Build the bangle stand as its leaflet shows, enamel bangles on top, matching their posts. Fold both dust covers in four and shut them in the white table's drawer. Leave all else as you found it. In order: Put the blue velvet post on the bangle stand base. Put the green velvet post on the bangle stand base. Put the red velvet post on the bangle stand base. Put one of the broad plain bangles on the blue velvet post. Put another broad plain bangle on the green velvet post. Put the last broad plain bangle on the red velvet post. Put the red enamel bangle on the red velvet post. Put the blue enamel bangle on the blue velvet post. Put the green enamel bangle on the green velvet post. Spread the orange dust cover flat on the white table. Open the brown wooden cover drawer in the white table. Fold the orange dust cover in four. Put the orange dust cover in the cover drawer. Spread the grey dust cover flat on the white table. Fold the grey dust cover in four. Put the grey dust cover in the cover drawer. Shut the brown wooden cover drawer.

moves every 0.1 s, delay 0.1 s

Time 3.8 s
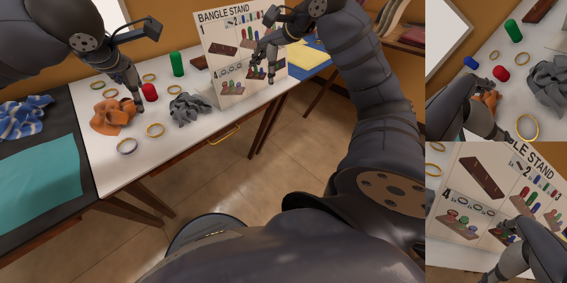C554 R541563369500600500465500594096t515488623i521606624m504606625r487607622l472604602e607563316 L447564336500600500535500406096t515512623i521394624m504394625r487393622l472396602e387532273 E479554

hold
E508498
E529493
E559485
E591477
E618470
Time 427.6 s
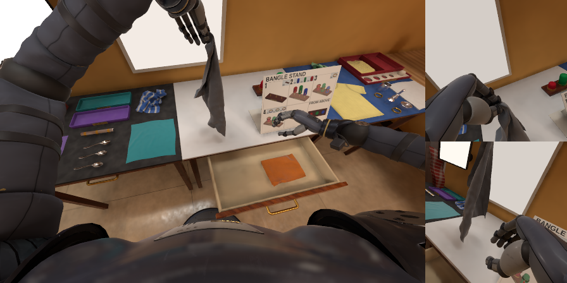C558 R566614337447583518451453574025t515526624i521567626m504567625r487567621l473569609e638551249 L495546365538590524520517404000t514454624i521448626m504455625r487453622l472451609e413545312 E497558

hold
hold
hold
hold
hold
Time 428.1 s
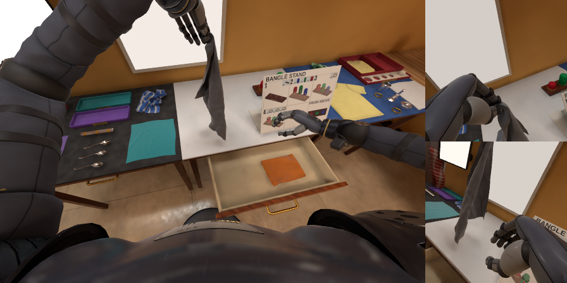C558 R566614337447583518451453574025t515526624i521567626m504567625r487567621l473569609e638551249 L495546365538590524520517404000t514454624i521448626m504455625r487453622l472451609e413545312 E497558

hold
hold
hold
hold
hold
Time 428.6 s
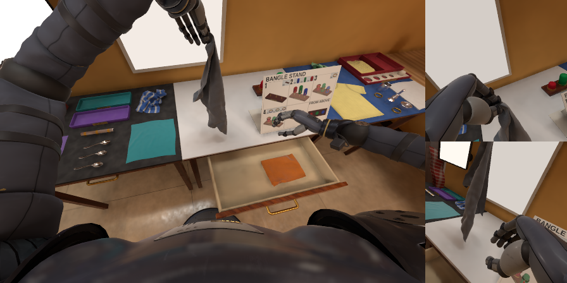C558 R566614337447583518451453574025t515526624i521567626m504567625r487567621l473569609e638551249 L495546365538590524520517404000t514454624i521448626m504455625r487453622l472451609e413545312 E497558

hold
hold
hold
hold
hold
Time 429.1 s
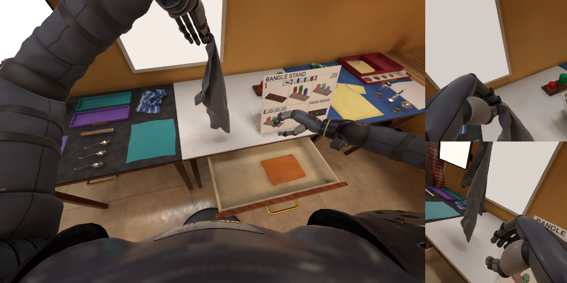C558 R566614337447583518451453574025t515526624i521567626m504567625r487567621l473569609e638551249 L495546365538590524520517404000t514454624i521448626m504455625r487453622l472451609e413545312 E497558

hold
hold
hold
hold
hold
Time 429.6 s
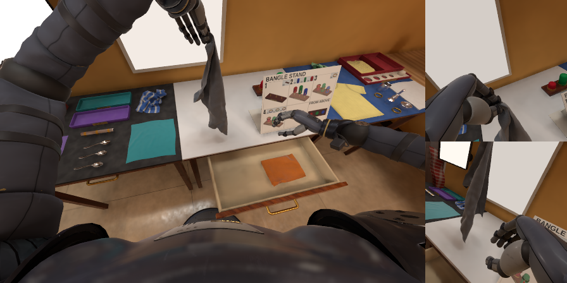C558 R566614337447583518451453574025t515526624i521567626m504567625r487567621l473569609e638551249 L495546365538590524520517404000t514454624i521448626m504455625r487453622l472451609e413545312 E497558

hold
hold
hold
hold
hold
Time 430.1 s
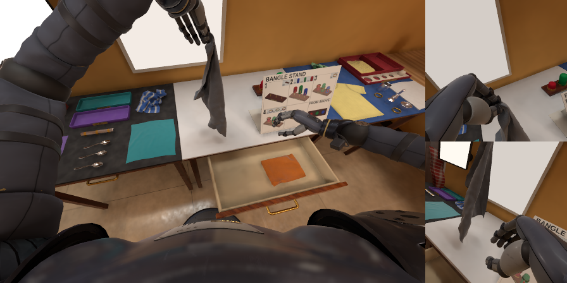C558 R566614337447583518451453574025t515526624i521567626m504567625r487567621l473569609e638551249 L495546365538590524520517404000t514454624i521448626m504455625r487453622l472451609e413545312 E497558

hold
hold
hold
hold
hold
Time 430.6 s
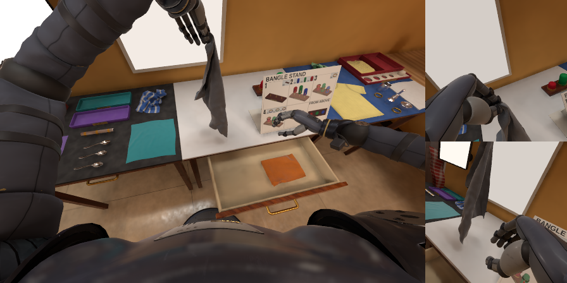C558 R566614337447583518451453574025t515526624i521567626m504567625r487567621l473569609e638551249 L495546365538590524520517404000t514454624i521448626m504455625r487453622l472451609e413545312 E497558

hold
hold
hold
hold
hold
